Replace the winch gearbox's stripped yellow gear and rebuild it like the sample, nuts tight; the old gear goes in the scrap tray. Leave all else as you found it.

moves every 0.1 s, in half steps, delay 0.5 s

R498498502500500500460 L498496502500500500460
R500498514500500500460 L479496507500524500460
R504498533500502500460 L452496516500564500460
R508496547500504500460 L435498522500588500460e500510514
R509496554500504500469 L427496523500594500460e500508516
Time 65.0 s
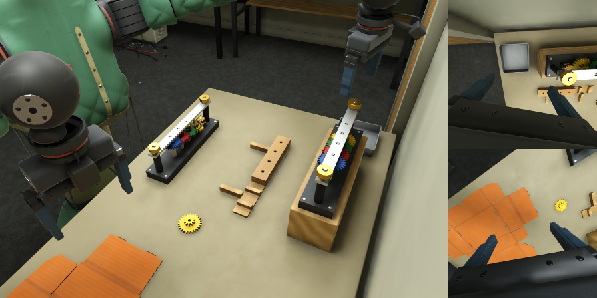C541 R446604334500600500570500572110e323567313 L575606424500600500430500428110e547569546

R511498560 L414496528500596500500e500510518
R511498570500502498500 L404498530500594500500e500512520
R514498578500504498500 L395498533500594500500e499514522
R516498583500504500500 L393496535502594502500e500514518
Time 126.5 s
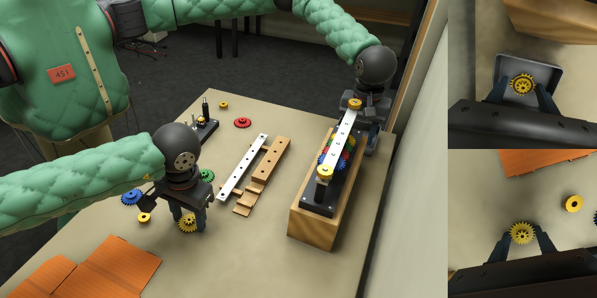C541 R476651362500600500413500549051e359592313 L584650427500600500412500547058e549590549

R497428570 L410480529
R497446590 L401490532
R498468600e554478519 L397496532e497500528
R497484602 L400498530
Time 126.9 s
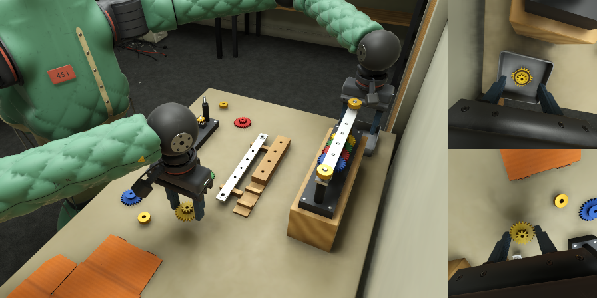C541 R476639363500600500413500549051e359586313 L583640427500600500412500547064e549586550

R497492602500500500500 L398496530
R497496606 L395498531
R497498608 L395498531e496500516
R497498606 L397498532e496498514
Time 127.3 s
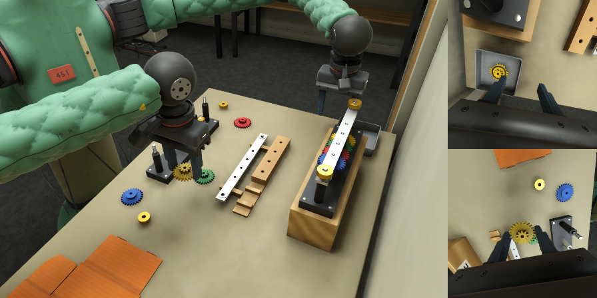C541 R476624377500600500413500549051e366578316 L565635433501600500412501547064e547585558

R497496602500498500500 L398496530e499502512
R497498602 L398498530e499504506
R496506594 L404504528e500502502
R496516578 L414512526e500504498
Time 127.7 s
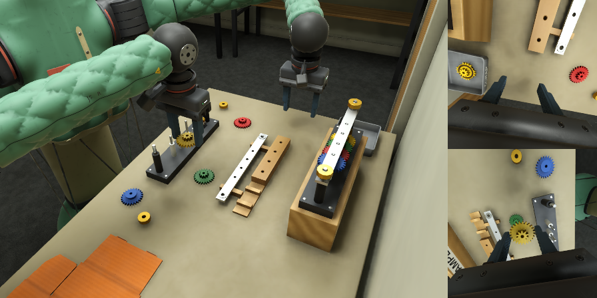C541 R475622400500600500413500549051e379574320 L544635439501600500412501547064e546585565

R498524548502500498500 L439524517
R498530520 L467534508
R497522506 L484528502
L494510501
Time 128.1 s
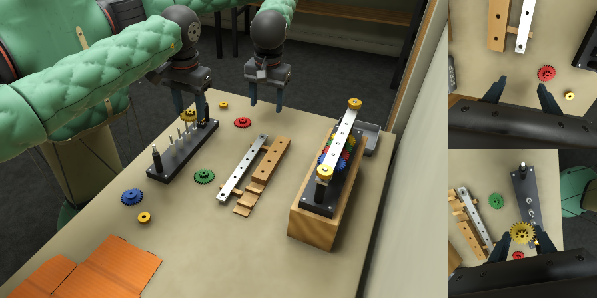C541 R475622423500600499412500548051e394571328 L522635446501600500412501547064e545584569

hold
hold
hold
hold
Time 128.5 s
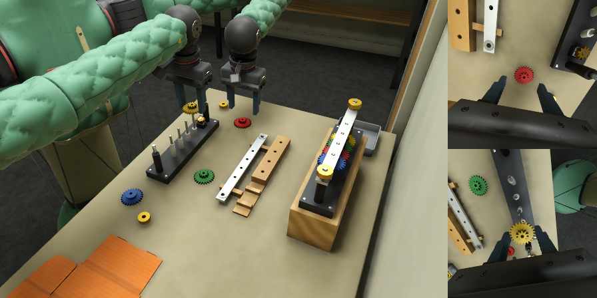C541 R475628435500600500412500548051e402573332 L509640450500600500412500547064e545586570

hold
R498498498
hold
hold
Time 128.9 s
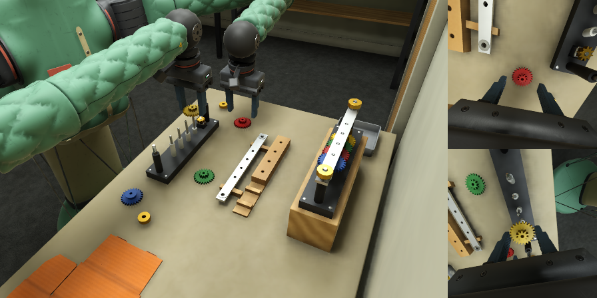C541 R475629435500600500412500548051e402574333 L508642450500600500412500547064e545586570

R496498500
R494502499
R496506501e502504500
R498510502
R498516500
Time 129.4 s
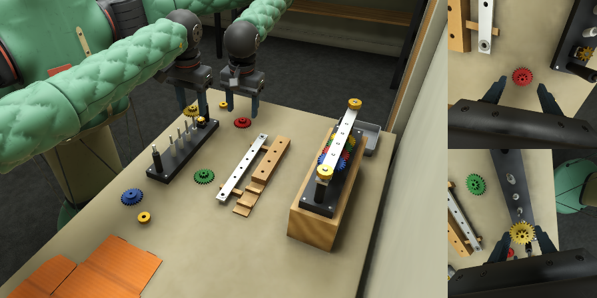C541 R475629435500600500412500548051e402574332 L508642450500600500412500547064e545586570

R496526500
R496542498
R498554498
R500536500
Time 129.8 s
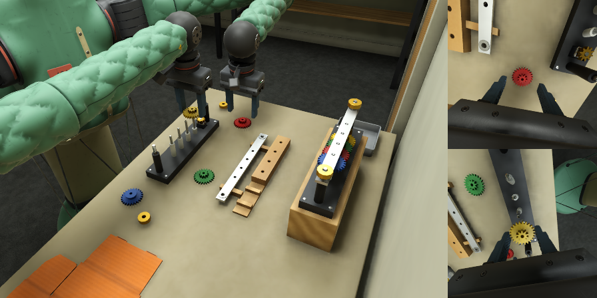C541 R475630435500600500412500548051e402574332 L508642450500600500412500547064e545586570

R498518502
R496512501
R496512500
R498506500
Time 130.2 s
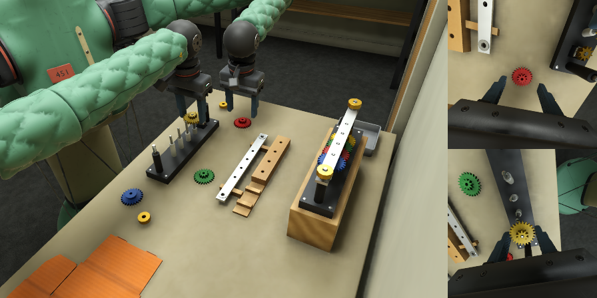C541 R475636435500600500412500548051e402576332 L508642450500600500412500547064e545586570

hold
hold
hold
hold
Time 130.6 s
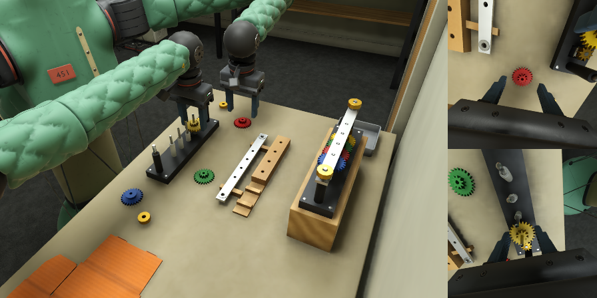C541 R475641435500600500412500548051e403580332 L508642450500600500412500547064e545586570

hold
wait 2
R498498502500500500514
hold
hold
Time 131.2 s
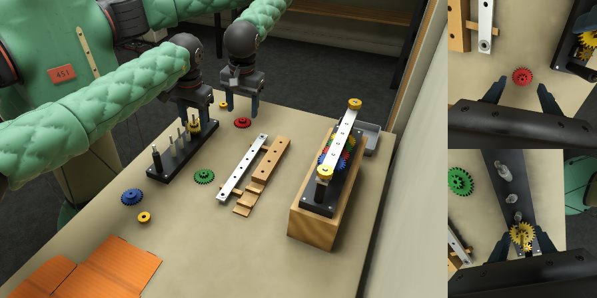C541 R475642435500600500412500548051e403581332 L508642450500600500412500547064e545586570

hold
R496486500
R496466500
R498448500
R498440502e498468504
R499436494500496500500
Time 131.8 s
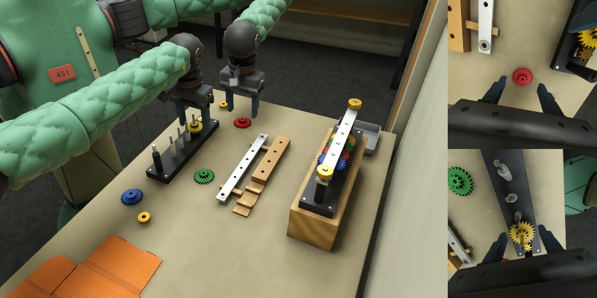C541 R475642435500600500412500548065e403581332 L508642450500600500412500547064e545586570

R500434482500488500500
R505446458500482500500
R511470429500478500500
R514490407500476500500
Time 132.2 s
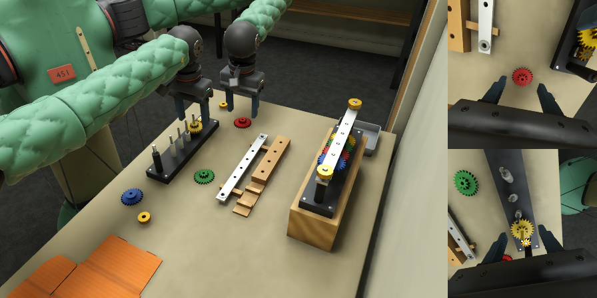C541 R475636435500600500412500548065e403578332 L508642450500600500412500547064e545586570

R514502403500476500500e451522470
R516516401500476500500
R513530411498478500500
R511548427498478500500
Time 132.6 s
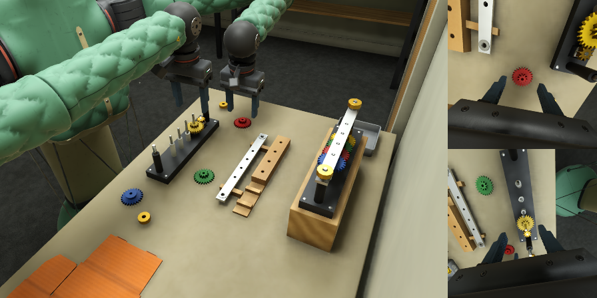C541 R476622428500600500408500539065e396572329 L508642450500600500412500547064e545586570

R509564447498476500500
R504564468500476500500
R500554486500478498500e497534496
R499536494498482498500e500522498
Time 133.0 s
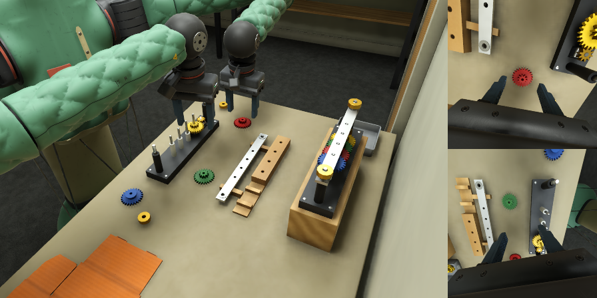C541 R480624409500600501403500523065e387576324 L508642450500600500412500547064e545586570

R496514500
R498500502500498500500
hold
R498496500
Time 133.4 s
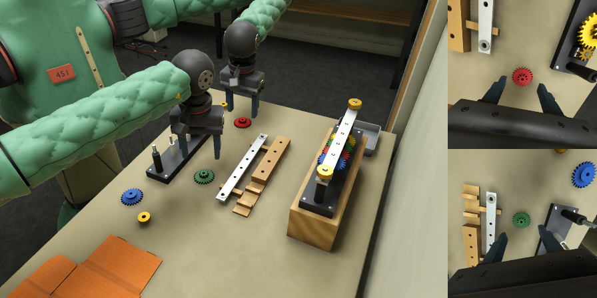C541 R482637397499600500400499506065e383585320 L508642450500600500412500547064e545586570

R498508500
R498528500
R498540502
R498540502
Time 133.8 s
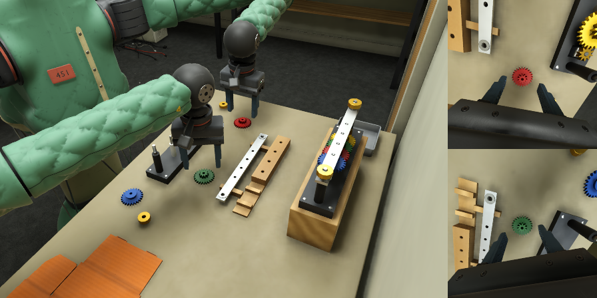C541 R482642396500600500400500498065e382588320 L508642450500600500412500547064e545586570

R498526502
R496510501
hold
hold
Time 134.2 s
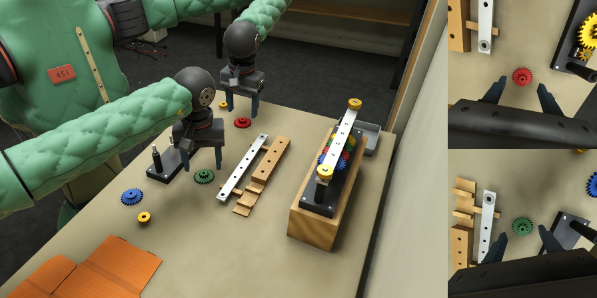C541 R482645396500600500400500498065e382589320 L508642450500600500412500547064e545586570

hold
R498498500500500500460
R498498500500500500460
R498496500500500500460
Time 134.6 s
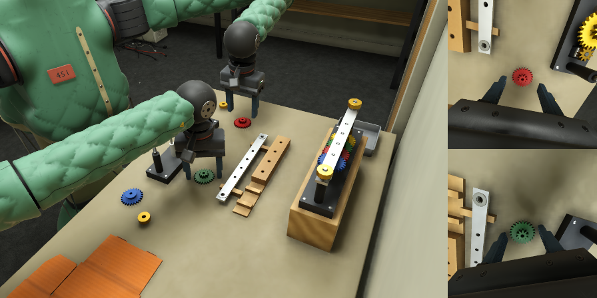C541 R482651397500600500400500498065e382593320 L508642450500600500412500547064e545586570

R498496500500500500460
R498498500500500498490
R498498502500500498490
R498486502500500500490
R498468500
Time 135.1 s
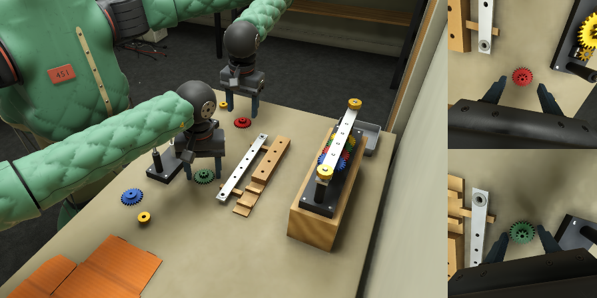C541 R482651397500600500400500498052e382593320 L508642450500600500412500547064e545586570

R498448502500506500500e504474502
R495432505500516500500e505462505
R492420515500522500500
R486416531500526500500
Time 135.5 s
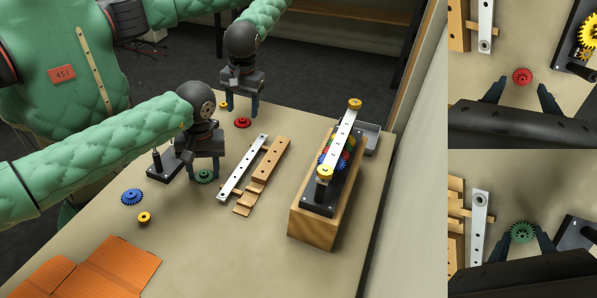C541 R482651397500600500400500498051e382593320 L508642450500600500412500547064e545586570

R480422548500528500500
R474436565500528500500e526460517
R468456579500528500500e532466520
R467474587502528500500e536476521
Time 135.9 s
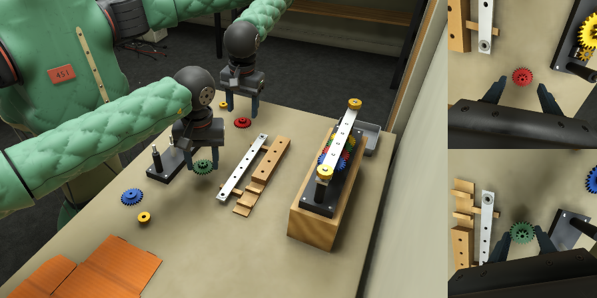C541 R482641397500600500400500504051e382587320 L508642450500600500412500547064e545586570

R468492581502528500500
R474510567500528500500
R480524544502526500500
R489528523502524500500
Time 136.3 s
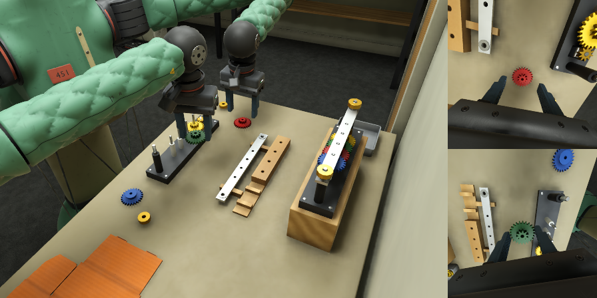C541 R478625407500600500403500524051e385577323 L508642450500600500412500547064e545586570

R495522507500520500500
R496510503
L498496502
hold
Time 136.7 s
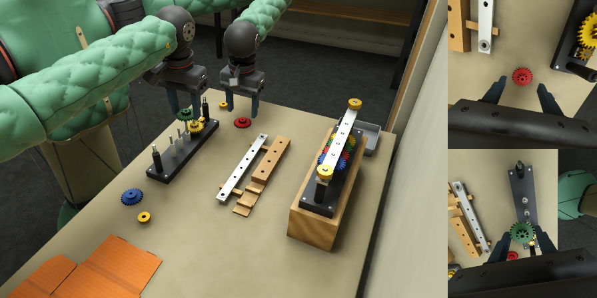C541 R472624424500600499410501544051e392572327 L508642450500600500412500547064e545586570

R498496500
R498498498 L498502500
R498502498 L498508500
R498506500 L498512502
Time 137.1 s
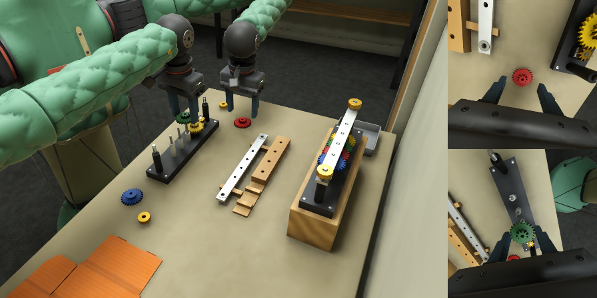C541 R471629427500600500417500556051e394574328 L508642450500600500412500547064e545586570

R496508501 L498516502
R496516501 L498518502
R498528500 L496520500
R498532498 L496518500
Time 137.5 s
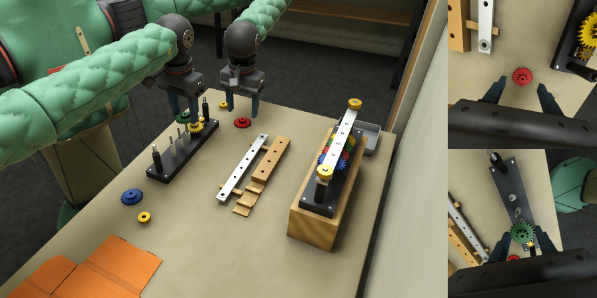C541 R471629427500600500417500556051e394574328 L508642450500600500412500547064e545586570

R496528500 L498514500
R496522500 L498512500
R498518502e502512498 L498510500
R498512502 L498506502500498500500
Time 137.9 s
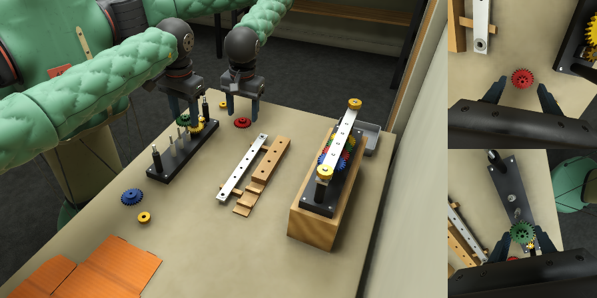C541 R471631427500600500417500556051e395575328 L508646450500600500412500547064e545588570

hold
R498498500
hold
hold
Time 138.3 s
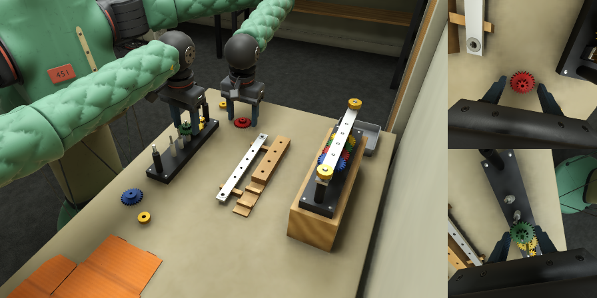C541 R471638427500600500417500556051e395580327 L508650450500600500412500547064e545590570

R498498500500500500514 L498498500500500500460
L498498500500500500460
L496498500500500500460
L496498500500500500490
R498486500 L496486500500500500490
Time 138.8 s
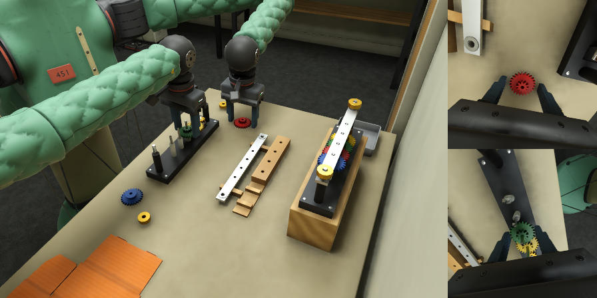C541 R471640427500600500417500556051e395580327 L508651450500600500412500547064e545590570

R498466500 L498470500500500500490
R496448500 L496450500e499480492
R496438501 L494434497e501476494
R489436491 L485424492e502472482
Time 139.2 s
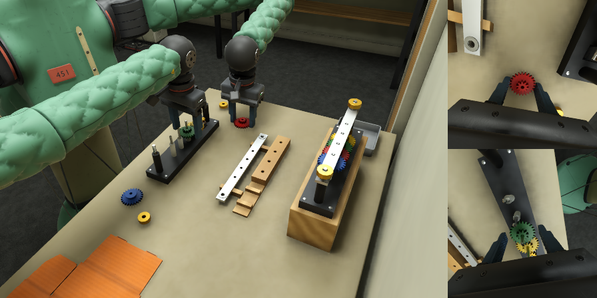C541 R471640427500600500417500556065e395580327 L508652450500600500412500547051e545590570

R476442469500498500500 L474420483502498500500e506468465
R460458447502496500500 L459424471e509466445
R447480425502496500500 L443434459500498500500e511466431
R442494416500496500500 L431452453500498500500e510466419
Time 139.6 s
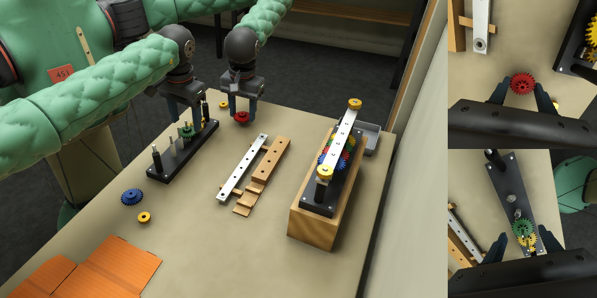C541 R471632427500600500417500556065e395577327 L508644450500600500412500547050e545588570

R440498416498496500500 L424468448500498500500
R442500416500496500500 L422480448500498500500
R440504416500496500500e395526471 L420492446500498500500
R441516420e400526478 L422496446
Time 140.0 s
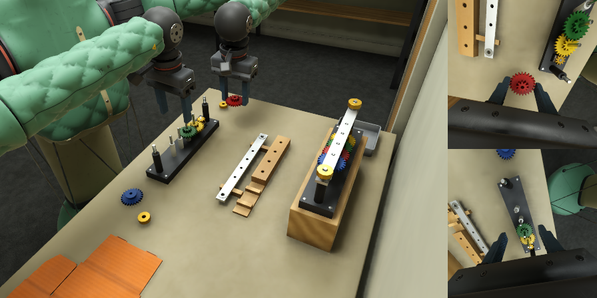C541 R463622416500600501416500554065e380572321 L500626444500600500411500546050e546578560

R443532422498496500500e400534480 L420498446
R453548438 L431504453498498500500
R467560456500496500500 L444516463
R481564475500496502500 L463526475500498502500
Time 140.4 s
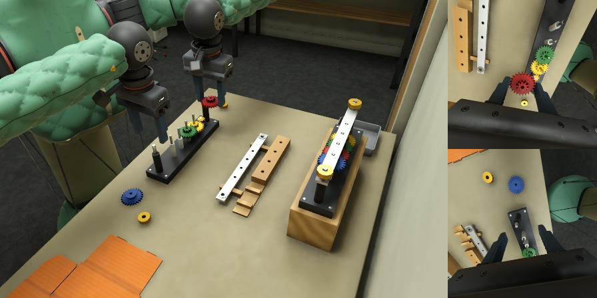C541 R451623397501600501414500552065e357576314 L484622432500600500410500544050e548572539

R491558489500496502500 L481528490500498502500e499514472
R498536498 L496520500
R500514502498498500500
hold
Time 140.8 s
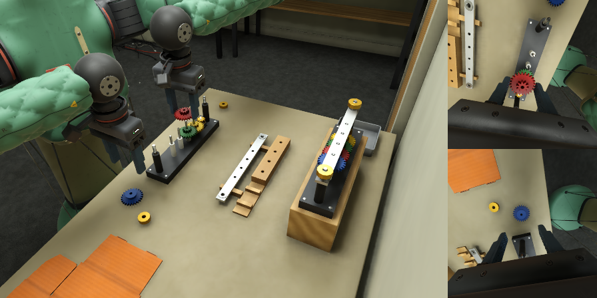C541 R442631384501600500413501550065e342581311 L470623422501600500410501543050e547569523

L500498502
hold
hold
hold
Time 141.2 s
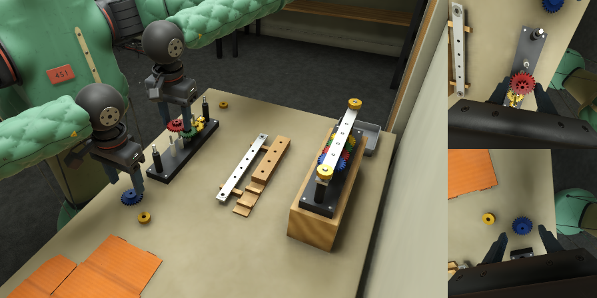C541 R440642381500600501412500548065e337589310 L467629419500600500409500542050e547570516

R501498504 L500498504
hold
L500498504
hold
hold
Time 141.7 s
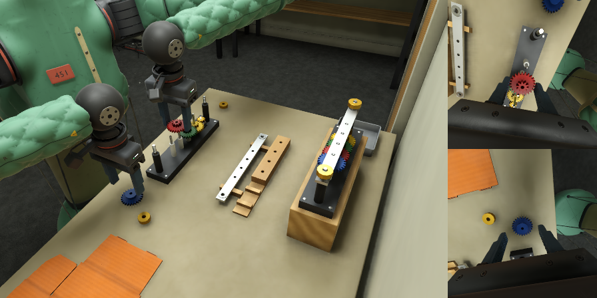C541 R440642381500600500412500547065e337589310 L467629419500600500409500542050e547570516

R500504502 L500500502
R500510502 L500502502
R500516502 L500506502
R500518502 L500510502
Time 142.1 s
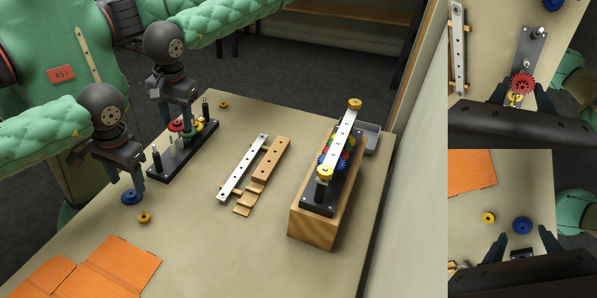C541 R440642382500600500412500547065e337589310 L467629420500600500409500542050e547570516

R500520502e500510498 L500518502
R500518502 L500524502
R500516502 L498524502
R500514502 L498518502
R498512502 L500516502
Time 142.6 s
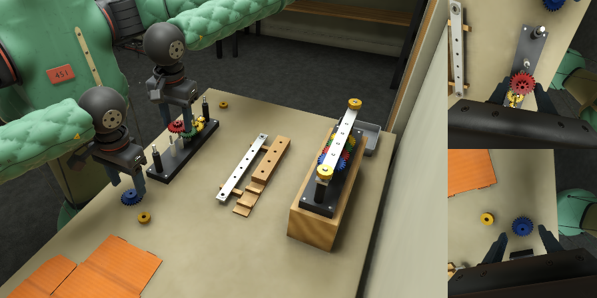C541 R440644382500600500412500547065e338590310 L467630420500600500409500542050e547571516

R498508502 L500512502
L500506502
hold
hold
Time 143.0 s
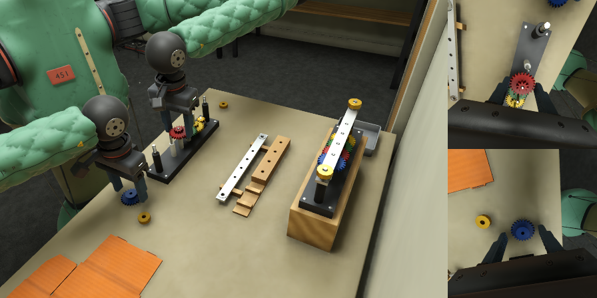C541 R441649382500600500412500547065e338592310 L467635420500600500409500542050e548574516

hold
R500498502500500500460 L498498502500500500514
R500498502500500500460
R500498502500500500460
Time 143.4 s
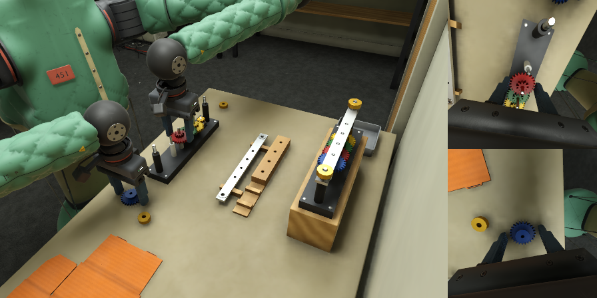C541 R440651382500600500412500547065e338593310 L467638420500600500409500542050e548576515

R500496502500500500490 L500498502
R500486502500500500490 L500488502e498492498
R498468502500500500490 L500468502
R498450504 L498450502500500500469
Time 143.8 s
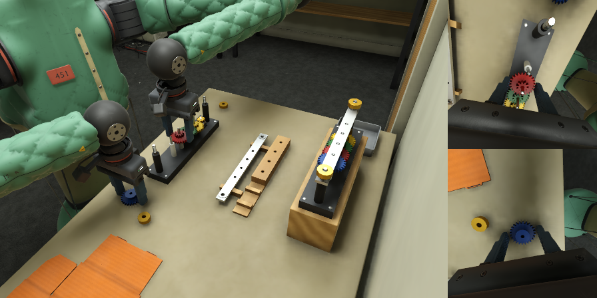C541 R440651382500600500412500547051e338593310 L467638420500600500409500542057e548576515

R497434510500502500500 L500440502
R495426524 L515442494
R493422541e526462505 L540452483
R497428560500502500500e539456507 L566466472500502500500
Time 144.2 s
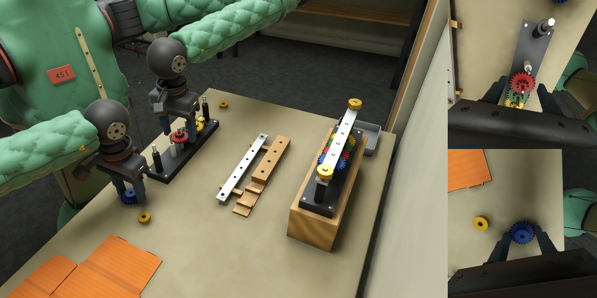C541 R441650382500600500412500547051e338593310 L467637420500600500409500542064e548575515

R503438577 L583482466
R518452585 L589496463e504516513
R538468581 L589504463498502498500e503516506
R558480572500502500500 L590512461e504522500
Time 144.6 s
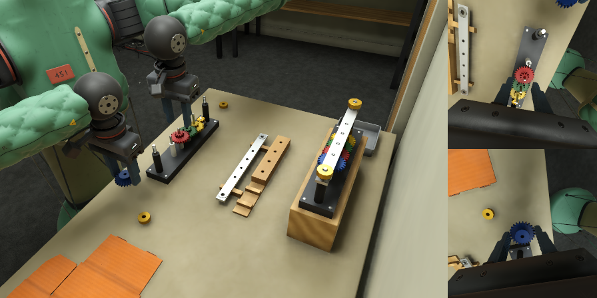C541 R439633386500600500412500548051e340584310 L471624418500600500409500542033e547569518

R574490554 L585526464500502498500e505526495
R574502535 L570544470500502500500e505534493
R564514518 L549556478498502500500e505540491
R543524507500502498500 L526560487498502498500e503534488
